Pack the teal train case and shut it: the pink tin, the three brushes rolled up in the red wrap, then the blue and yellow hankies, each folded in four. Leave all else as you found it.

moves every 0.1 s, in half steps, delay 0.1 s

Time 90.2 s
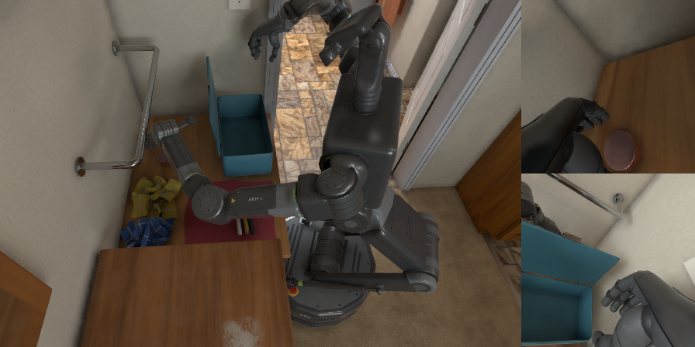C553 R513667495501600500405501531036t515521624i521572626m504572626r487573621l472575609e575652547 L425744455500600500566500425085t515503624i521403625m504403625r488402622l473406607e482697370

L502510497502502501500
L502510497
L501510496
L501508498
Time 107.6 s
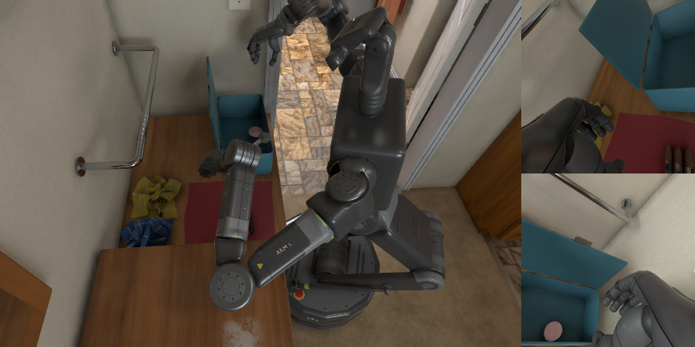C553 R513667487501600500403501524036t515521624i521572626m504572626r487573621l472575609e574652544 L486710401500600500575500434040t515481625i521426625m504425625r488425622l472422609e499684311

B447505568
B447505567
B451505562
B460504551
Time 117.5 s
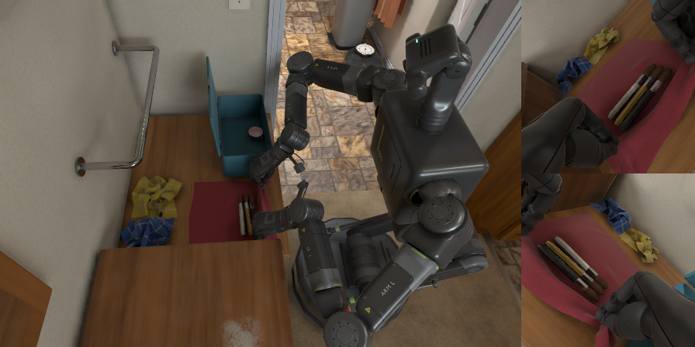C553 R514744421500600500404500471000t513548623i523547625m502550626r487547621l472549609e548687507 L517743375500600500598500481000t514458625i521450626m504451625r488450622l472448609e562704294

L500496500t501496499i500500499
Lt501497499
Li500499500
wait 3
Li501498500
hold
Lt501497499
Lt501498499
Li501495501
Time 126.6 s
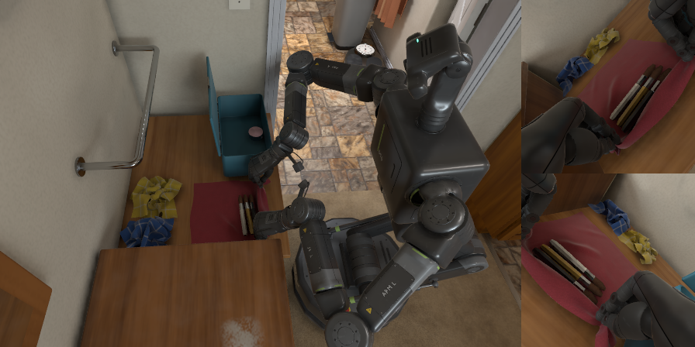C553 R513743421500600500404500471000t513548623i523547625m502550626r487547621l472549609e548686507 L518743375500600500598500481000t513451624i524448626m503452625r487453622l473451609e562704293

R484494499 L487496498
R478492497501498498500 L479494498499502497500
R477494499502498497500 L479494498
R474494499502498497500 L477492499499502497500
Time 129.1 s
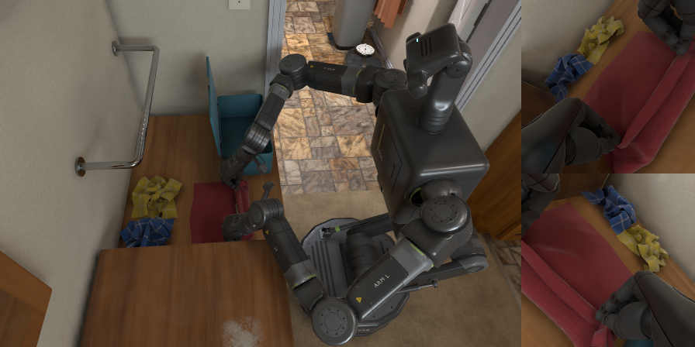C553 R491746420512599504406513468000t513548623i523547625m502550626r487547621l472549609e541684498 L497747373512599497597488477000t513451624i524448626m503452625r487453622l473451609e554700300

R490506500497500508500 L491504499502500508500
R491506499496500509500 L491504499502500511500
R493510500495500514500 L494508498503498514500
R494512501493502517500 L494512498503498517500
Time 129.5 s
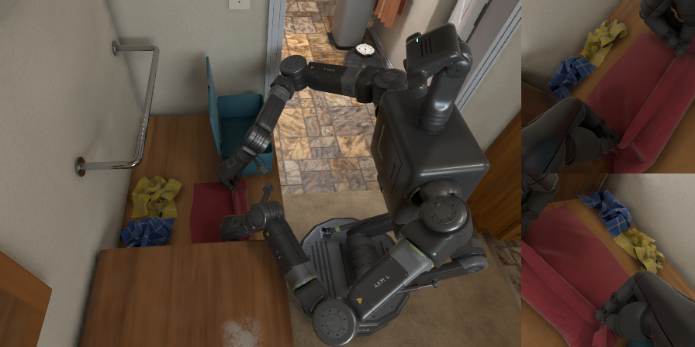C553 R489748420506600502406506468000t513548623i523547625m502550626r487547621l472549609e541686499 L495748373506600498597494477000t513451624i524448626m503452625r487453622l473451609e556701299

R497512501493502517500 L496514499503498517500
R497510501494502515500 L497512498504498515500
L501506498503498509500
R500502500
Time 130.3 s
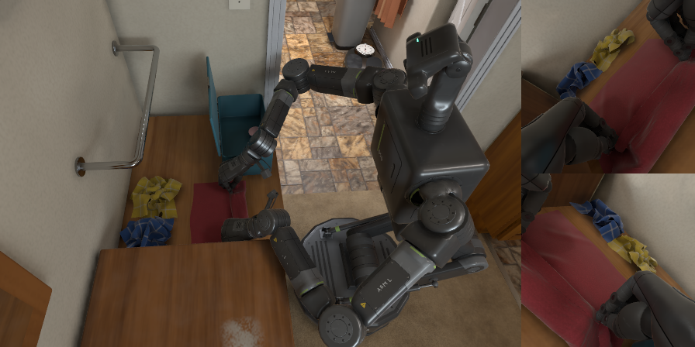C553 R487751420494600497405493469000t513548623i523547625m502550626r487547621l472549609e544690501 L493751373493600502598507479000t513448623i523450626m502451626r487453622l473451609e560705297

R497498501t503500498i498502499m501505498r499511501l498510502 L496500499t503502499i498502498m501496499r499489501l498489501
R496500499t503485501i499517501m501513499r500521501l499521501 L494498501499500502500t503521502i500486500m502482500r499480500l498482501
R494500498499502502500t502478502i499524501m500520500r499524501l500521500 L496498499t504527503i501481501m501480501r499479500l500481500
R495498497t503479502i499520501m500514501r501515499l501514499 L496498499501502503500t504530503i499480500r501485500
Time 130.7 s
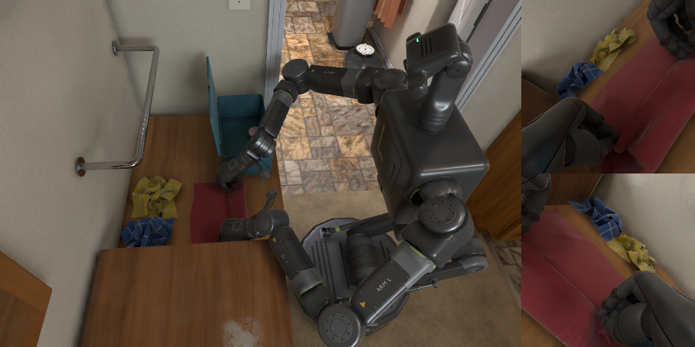C553 R486751420493600498405493470000t514542623i522556625m503557625r487562623l470563611e544690500 L492751373493600501598507479000t513452621i522445625m503442625r487439622l471438610e559705298

R497496498t500484501i499511500m501511500r501507499l501507499 L496498499t501521501i498486500m501491500r501491499l501492499
R497496498501500503500l501504499 L494498501t499509500i499494499m501497499l501494499
R494496498501502503500 L494498501i500498500l501496500
R494498498 L494498501
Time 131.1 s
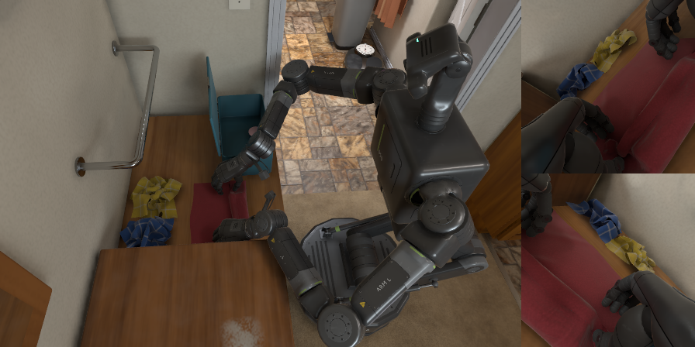C553 R485751420492600498405491471034t515522625i521572626m504572625r488573622l472574609e544691500 L491751373492600501597508478036t515479624i521427625m504428626r487427621l472426609e559705298

R496498499499502502500 L497498501501500503500
R497498498 L497498501
R497498498 L496498499
R497498498 L494498501
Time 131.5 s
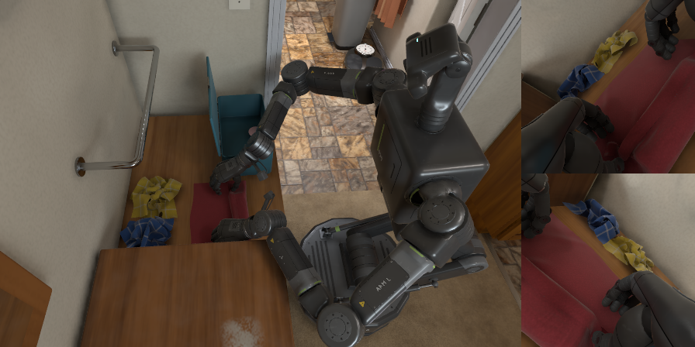C553 R483751419491600498404491472035t515522625i521572626m504572625r488573622l472575609e544691499 L489751373491600502597509478036t515479624i521427625m504428626r487427621l473425609e559705298

R496498499501502503500e495496497 L496498499502502501500e496492499
R496498499 L496498499501502503500
R496498499 L496496499
R498498499 L499498502
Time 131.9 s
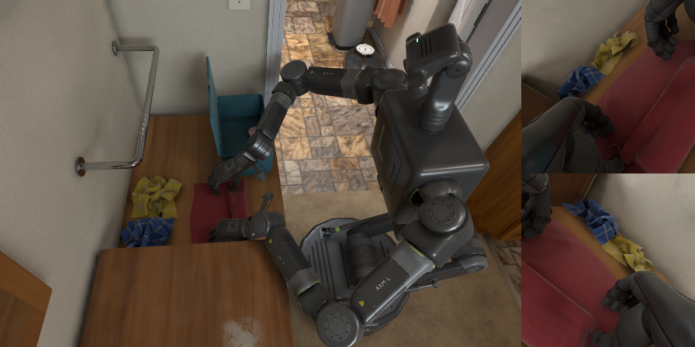C553 R482751419490599498404490473035t515522625i521572626m504572625r488573622l472575609e543690498 L488751373490599502597510478036t515479624i521427625m504428626r487427621l473425609e558704298

L500498500
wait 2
R494498498500502500500 L496496499
R488496497498504499500 L488496499500502500500
R483496493498504499500 L483494500501504498500
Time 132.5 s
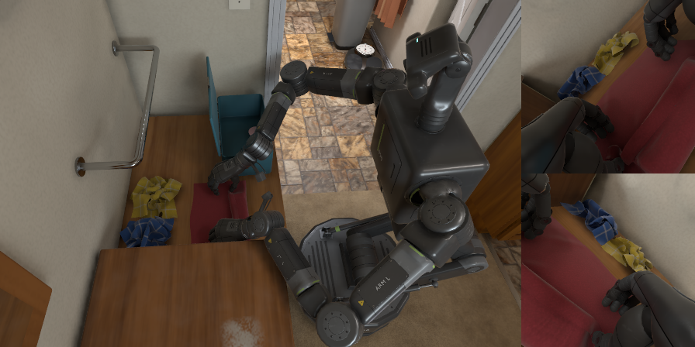C553 R481751419490599498404490473035t515522625i521572626m504572625r488573622l472575609e542691498 L487751373490599502597510477036t515479624i521427625m504428626r487427621l473425609e558704299

R481494492500504500500 L483494500
R481494492501506498500 L483492500501504498500
R483492493499506497500 L483492500
R484486492501506496500 L480484501499506497500
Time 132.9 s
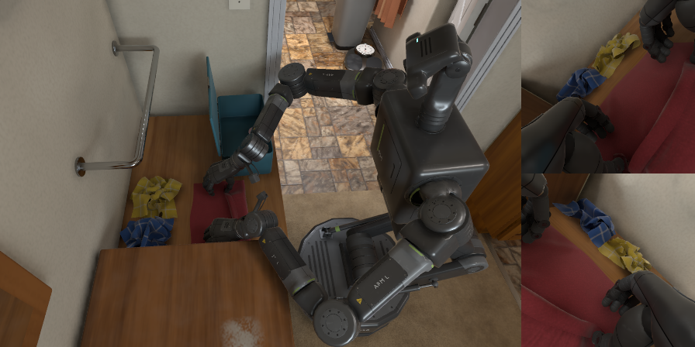C553 R477751418491600498403491477035t515522625i521572626m504572625r488573622l472575609e541691495 L484751373491600503596509475036t515479624i521427625m504428626r487427621l473425609e556703300

R486476493502508494500 L481476504499508494500
R484466492502508494500 L479466505497510493500
R484462492501510491500 L479462505496512492500
R487462494501508491500 L483462503497510491500
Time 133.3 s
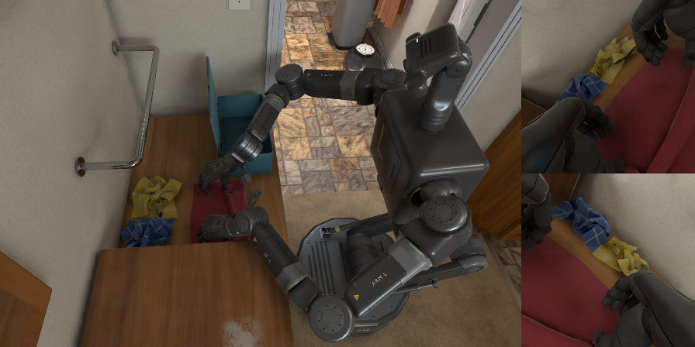C553 R474747416495600499402495482035t515522625i521572626m504572625r488573622l472575609e538688491 L479747374495600502595506470036t515479624i521427625m504428626r487427621l473425609e553699302

R490468493502506494500e485478483 L486468503497508493500
R495482497502504497500 L493482503
L499492502500502500500
R503498499500500500500
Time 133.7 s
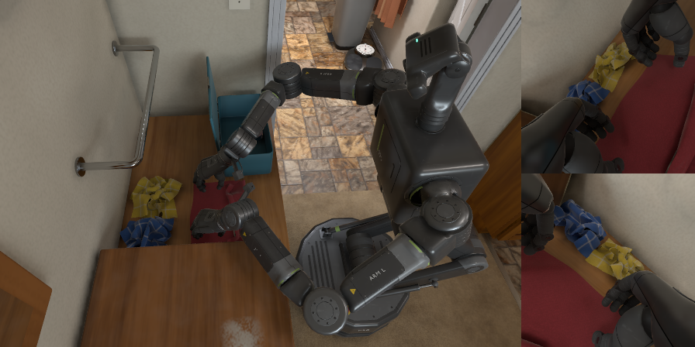C553 R471741415500600500401500486035t515522625i521572626m504572625r488573622l472575609e535684488 L476741374500600500593500464036t515479624i521427625m504428626r487427621l473425609e549695304

hold
hold
R492502502 L491504499
R482508502 L479508498498498499500
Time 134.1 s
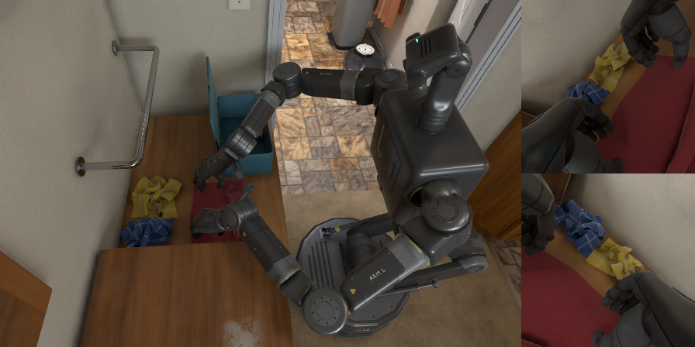C553 R471741415500600500401500486035t515522625i521572626m504572625r488573622l472575609e535684488 L476741374500600500593501464036t515479624i521427625m504428626r487427621l473425609e549695304

R474512499 L471512497
R471514500 L468514497500498500500
R476514500 L471516497
R480516501 L475516498500498500500
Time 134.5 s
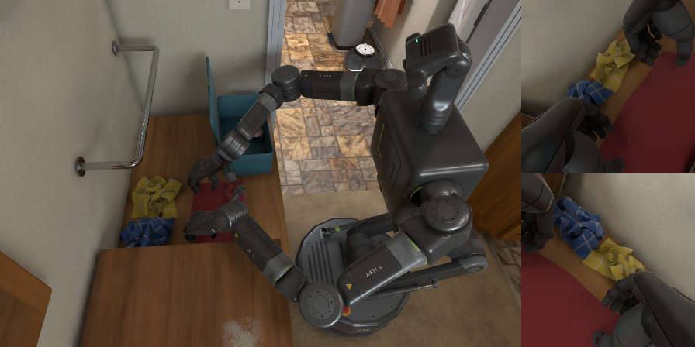C553 R466744415500600500401500486035t515522625i521572626m504572625r488573622l472575609e534686485 L470744374501600500594500465036t515479624i521427625m504428626r487427621l473425609e547695307

R486516500 L482516498
R490518500 L488518499e495500511
R494520501 L494520498
R497520501 L494518498
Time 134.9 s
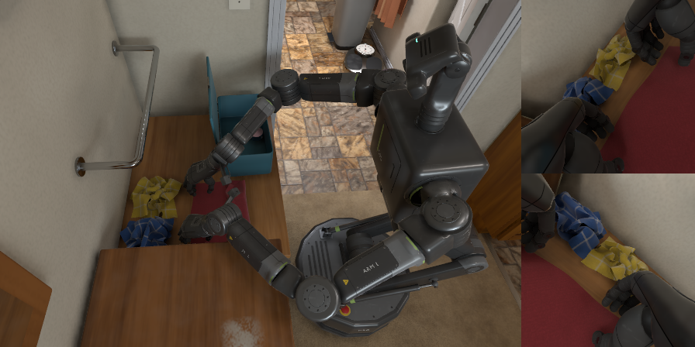C553 R462748415500600500401500486035t515522625i521572626m504572625r488573622l472575609e534687482 L466748373501600500594499466036t515479624i521427625m504428626r487427621l473425609e546696310

R497516501 L496518499
R497512501 L497514501
R500506500
hold
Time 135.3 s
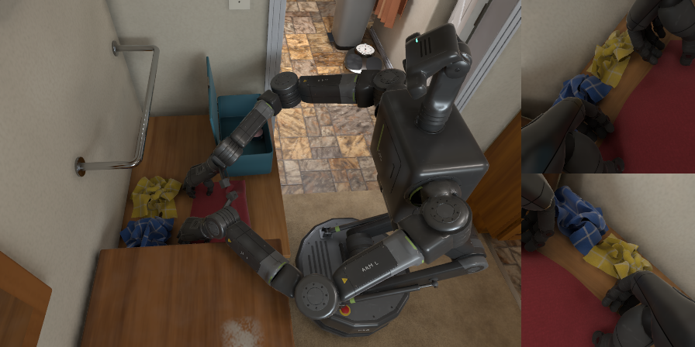C553 R462752415500600500401500486035t515522625i521572626m504572625r488573622l472575609e534689481 L465752373501600500594499466036t515479624i521427625m504428626r487427621l473425609e546697312

hold
L501498498
hold
R502498501
R502500501 L503500499
R502502501
R503502499 L502502501
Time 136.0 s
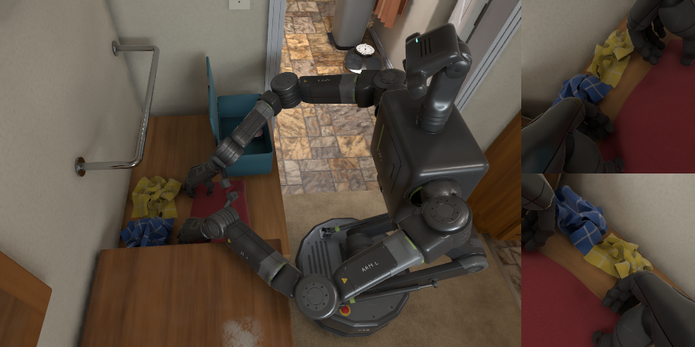C553 R462752415500600500401500486035t515522625i521572626m504572625r488573622l472575609e534690481 L465752373501600500594499466036t515479624i521427625m504428626r487427621l473425609e546697312

R501502498
R501502498 L502502501
L503502499
Ri500501500 Lm500499500
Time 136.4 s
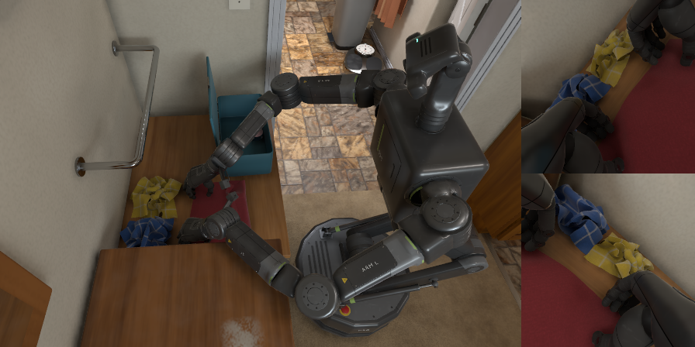C553 R462753415500600500401500486036t515521625i521572626m504572625r488573622l472575609e534690481 L465753373500600500594500466036t515479624i521428625m504428625r487427621l473425609e546698312

Li499500500
Rt500500499
hold
Rt500504500i500497500m500497500r500497500l500497500 Lt500497500i500503500m500502500r500502500l500502500
Ri500495500m500495500r500495500l500494500 Lt500495500i500505500m500505500r500504500l500504500
R503502499t500504500i500495500r500495500 L501502498t500495500
Rt500505500i500494500m500495500r500495500l500495500 Lt500495500i500505500m500505500r500504500l500504500
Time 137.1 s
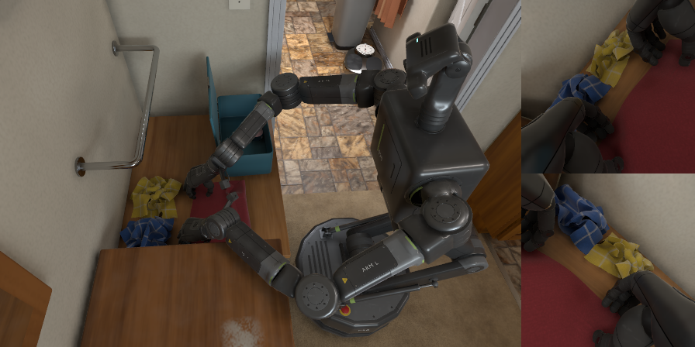C553 R461753415500600500401500486032t515523624i521570626m504570625r488570622l472572609e534690481 L465753373500600500594500466032t515477624i521430625m504430625r487429621l473427609e546698312

Rt500505500i500495500m500495500r500495500l500495500 Lt500495500i500505500m500505500r500504500l500505500
Ri500494500m500495500r500495500l500495500 Lt500495500i500505500r500504500l500505500
Rt500505500i500494500m500495500r500495500l501495500 Lt500495500i500505500m500505500r500504500l500505500
Rt500505500i500494500m500495500r500495500l501495500 Lt500495500i500505500m500505500r500504500l500506500
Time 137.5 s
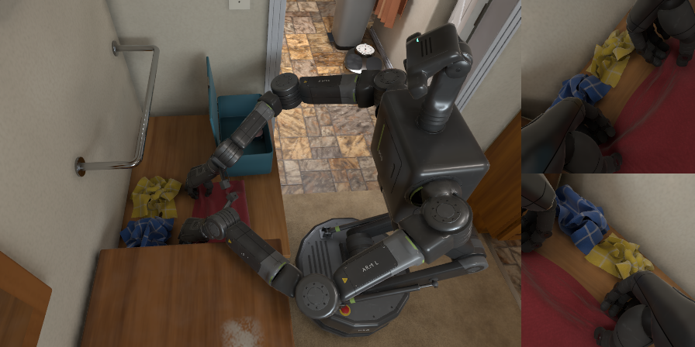C553 R462753415500600500401500486021t515527625i521563626m504564625r488564622l472566609e534690481 L465753373500600500594500466021t515472625i521434625m504436625r487434621l473433609e546698312

Rt500506500i500494500m500495500r500495500l500495500 Lt500495500i500506500m500505500r500504500l500506500
R502502504t500506500i500494500m500495500r500495500l500495500 Lt500495500i500506500m500505500r500504500l500506500
Rt500506500i500493500m500495500r500495500l500495500 L504504498t500495500i500507500m500505500r500504500l500506500
Rt500506500i500493500m500495500r500495500l500495500 Lt500495499i500507499m500505500r500504500l500506500
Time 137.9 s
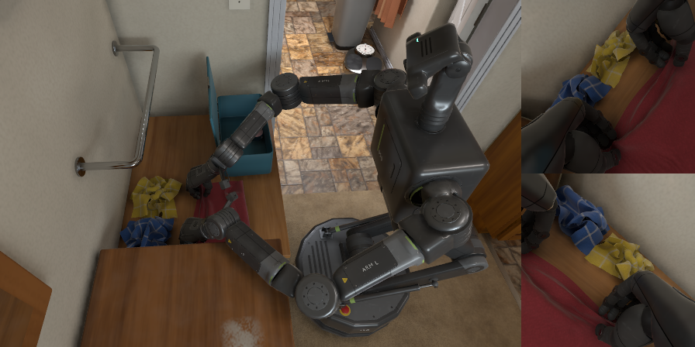C553 R462753415500600500401500486010t515533625i521557626m504558625r488558622l472560609e534690481 L464753373500600500594500466011t515466625i521439626m504442625r487439621l472440610e546698312

Rt500506500i499492499m500495500r500494500l500495500 Lt500495500i500508499m500505500r500504500l500506500
R503502502t500506500i499493498m500495500r500494500l500495500 Lt500495500i500508499m500505500r500504500l500506500
Rt500507500m500495500r500494500l500495500 L502502497m500505500r500504500l500506500
Rt500507499i500497499l500495500 Lt499494500i500506499m500505500r500504500
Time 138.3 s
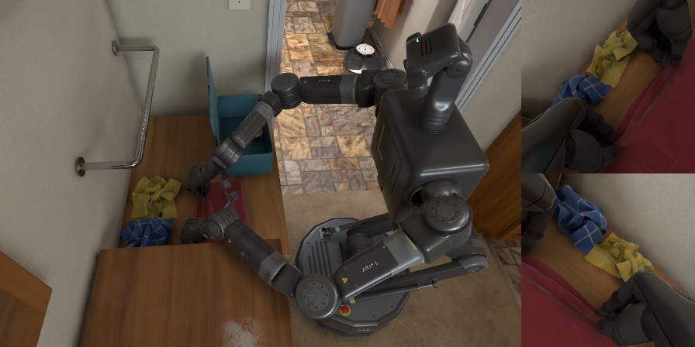C553 R462752415500600500401500486000t515538625i521551626m504552626r488551622l472553609e534690481 L465753373500600500594500466000t516461625i521447626m504448625r487443621l472447610e546698312

Rt501514495i499492497m500497498 Lt499493499i500506498m500505499r500504500
Rt502524490i498486494m501494496 Lt499494499i499503499m500501499r500505500
Rt503531486i498482493m501493496 Lt500486495i498509497m500504498r500506500
Lt502477490i498514494m501507496
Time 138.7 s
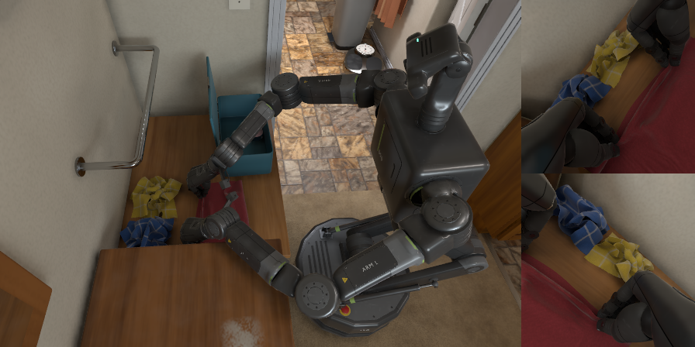C553 R462752415500600500401500486000t514539626i520550625m504549625r488548622l472549609e534690481 L465753373500600500594500466000t515460626i522448626m504450626r487448621l472451610e546698312

Lt503471486i498518492m501509495
L504502498
Li497517493
hold
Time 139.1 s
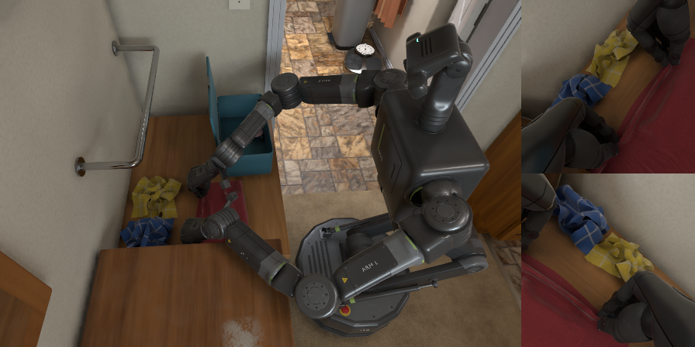C553 R462753415500600500401500486000t514540625i520551626m504549625r488548622l472548609e534690481 L465753373500600500594500466000t515458625i523448626m504450625r487453621l472451610e546698312

hold
L501502498
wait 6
R502496501 L503496499
R503488502 L506488499
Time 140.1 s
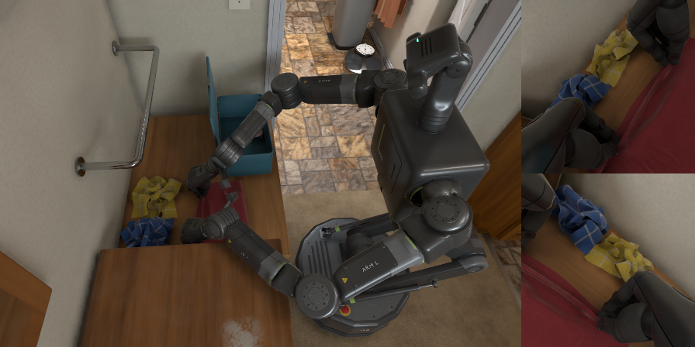C553 R462753415500600500401500486000t514540625i520551626m504549625r488548622l472548609e534690481 L465753373500600500594500466000t515458625i523449626m504451625r487453621l472451610e546698312

R503480502 L506478499
R506474502 L507472500
R509472501 L512472501
R511474502500498500500 L514474500
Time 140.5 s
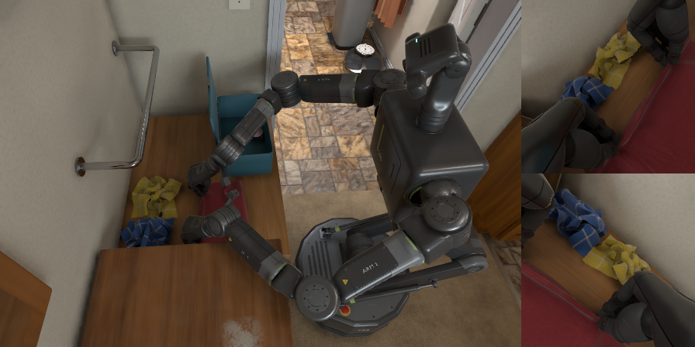C553 R462749415500600500401500486000t514540625i520551626m504549625r488548622l472548609e534689482 L466749373500600500594500466000t515458625i523449626m504450625r487453621l472451610e546697311

R512474501 L514476500500498500500
R513474502 L516476498
R513476502500498500500 L517476500
R513480502 L514478500
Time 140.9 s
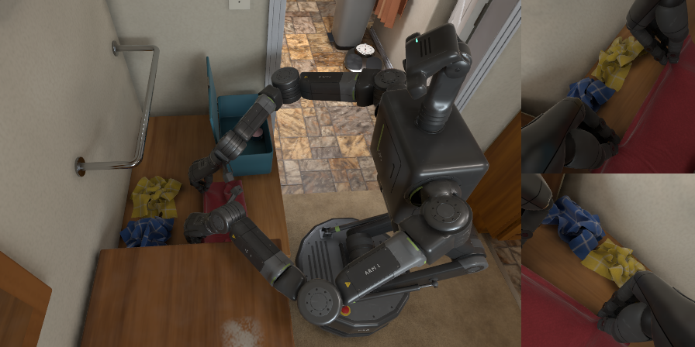C553 R465744415500600500401500485000t514540625i520551626m504549625r488548622l472548609e534687484 L469744373500600500594500467000t515458625i523449626m504450625r487453621l472451610e547695308

R509488501501498498500 L510486500500498500500
hold
hold
hold
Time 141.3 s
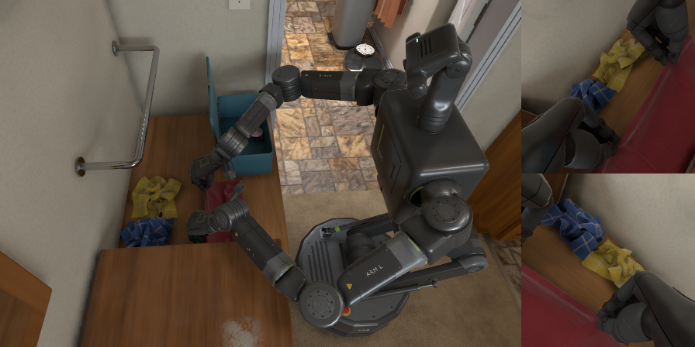C553 R466742415500600500401500484000t514540625i520551626m504549625r488548622l472548609e534686485 L470742373500600500595500468000t515458625i523449626m504450625r487453621l472451610e547695307

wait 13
R509490501 L509490501
R516482501499498502500 L516484501
R522476500 L522478500499500502500
R524476500 L526476501
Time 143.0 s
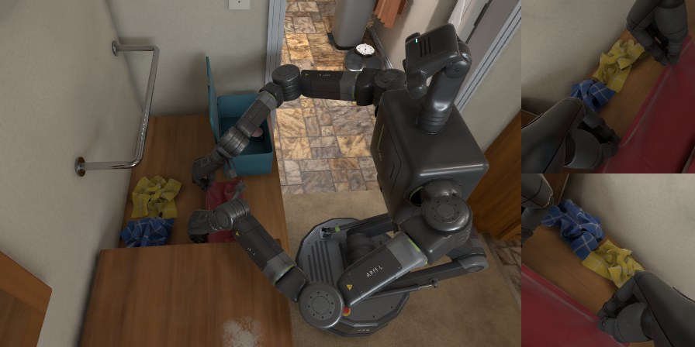C553 R467741415500600500401500484000t514540625i520551626m504549625r488548622l472548609e535685487 L471741373500600500595500467000t515458625i523449626m504450625r487453621l472451610e547694306

R523476501500498500500 L526476501
R524478500 L528478502500498500500
R524482500500496500500e502488511 L528484502
R526486501e502488511 L529488500
